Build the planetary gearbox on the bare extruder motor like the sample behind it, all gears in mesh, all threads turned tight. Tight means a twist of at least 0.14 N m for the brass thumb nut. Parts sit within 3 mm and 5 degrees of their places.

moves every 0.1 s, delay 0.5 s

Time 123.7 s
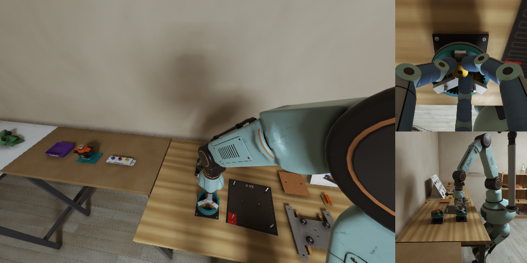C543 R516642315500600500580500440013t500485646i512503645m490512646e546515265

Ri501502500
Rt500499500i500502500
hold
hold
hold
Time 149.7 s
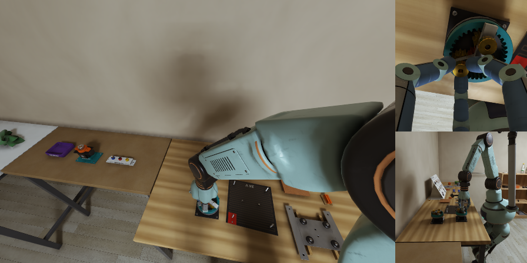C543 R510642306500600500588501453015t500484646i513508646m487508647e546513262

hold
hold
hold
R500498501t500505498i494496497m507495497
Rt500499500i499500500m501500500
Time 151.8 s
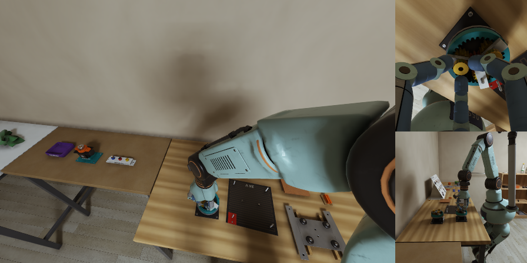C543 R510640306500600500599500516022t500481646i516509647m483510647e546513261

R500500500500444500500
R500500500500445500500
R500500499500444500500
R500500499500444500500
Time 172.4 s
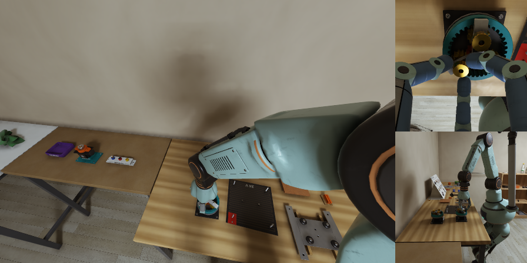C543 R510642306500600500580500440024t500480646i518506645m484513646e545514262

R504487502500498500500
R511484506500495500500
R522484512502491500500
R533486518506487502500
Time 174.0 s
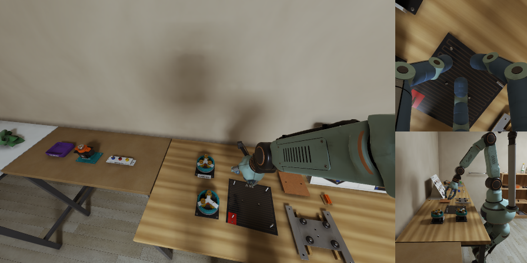C543 R555631333498592539600503498026t500480646i518510647m482510646e557509249

R560507532496477479500
R560508533494477480500
R560510534490476482500
R559512533486475484500
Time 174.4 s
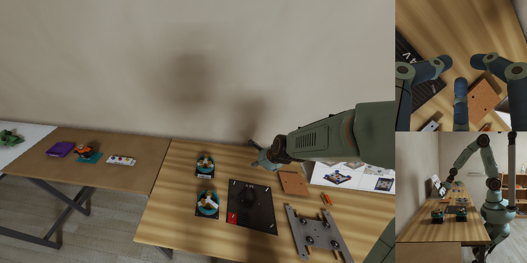C543 R578633347509590544593477529026t500480646i518510647m482510646e560512260

R556514531482474487500
R548515527480473491500
R540516523478470495500
R532517519478469498500
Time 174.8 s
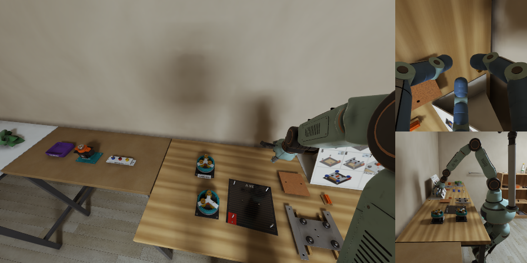C543 R603635361520588542567456560026t500480646i518510647m482510646e568519274

R524517514481470500500
R516515509485473500500
R510511505490478500500
R504507503495484500500
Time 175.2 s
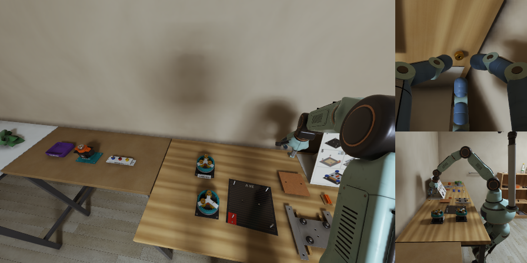C543 R626641373520595525529469591026t500480646i518510647m482510646e580533289

R501504501499490499500
R500501500500496499500
hold
hold
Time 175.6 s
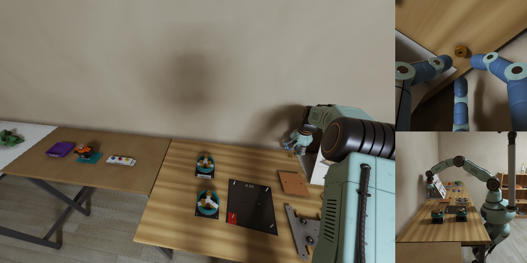C543 R635648378514599506487495599026t500480646i518510647m482510646e589553301

R501503501500500501500t500498500i501501500m499501500
R501506501500500502500
R502508501499500502500
R502508501499500502500
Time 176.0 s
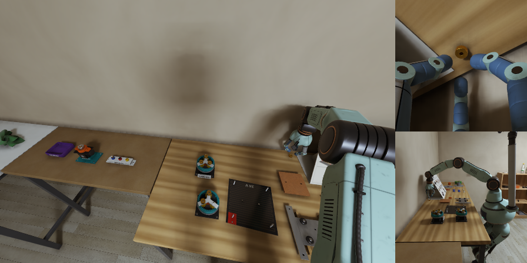C543 R636650379514599505475498597026t500480646i518510647m482510646e591556303

R501510501
R500511500
R500511500
R500511500
R500509500
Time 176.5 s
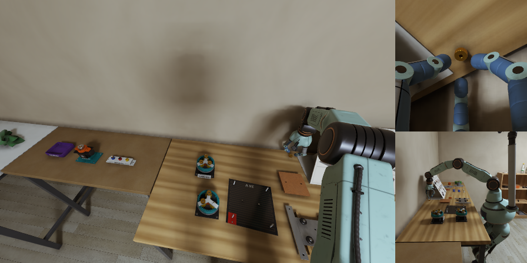C543 R636652379512599505475498597028t500478646i519511647m481511646e592558304

R500508500
R500506500
R500504500
hold
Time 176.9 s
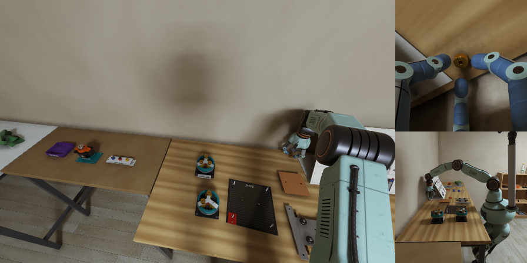C543 R636656379511599504475499597029t500478646i519511647m481511646e593561305

hold
Rt500504500i496498500m503498500
hold
Rt500504500i496497500m503498500
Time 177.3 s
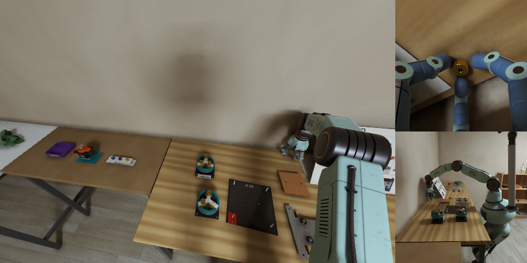C543 R636660379511599504475498597029t500478646i519511647m481511646e593563306

Rt500504500i496497500m504498500
Rt500504500i496497500m504498500
Rt500504500i495498500m504498500
Rt500499500i497499500m499500500
Rt500503499i496498498m504497498
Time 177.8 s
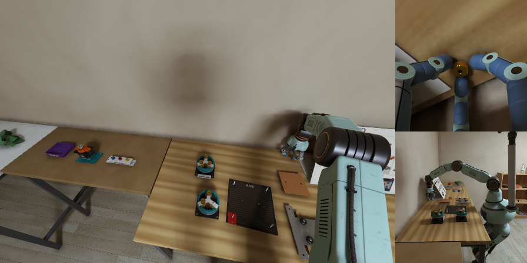C543 R636660379511599504475498597024t500480646i517510647m482510646e593563306

Rt500506497i492495495m509495495
hold
R499500500i494496496
R497500500m508496496
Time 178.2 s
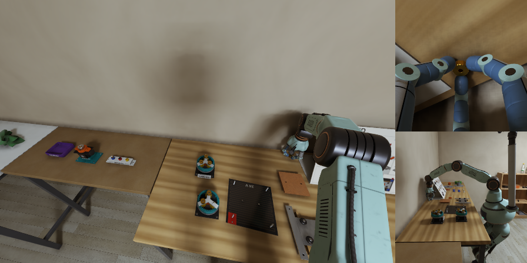C543 R636660379511599504475498597017t500484647i514507647m485509647e593563306

R495499499
R491499497m507495497
R488500495
R486500494
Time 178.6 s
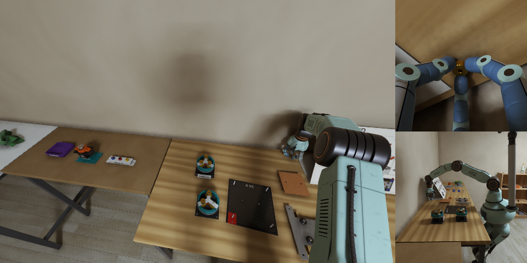C543 R636660379511599504475498597015t500484646i512507646m485509646e593563306

R485501495
R487501496
R491501497
R496501498
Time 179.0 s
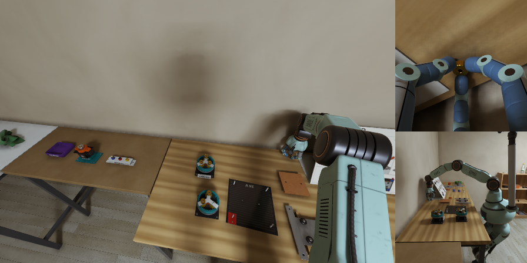C543 R634660378511599504475498597014t500484646i512507646m486508646e592561305

Rt500506497i494495497
R500501500t500507497i493494496m507495496
Rt500508496i492494495m509495495
Rt500506497i494495496m507496496
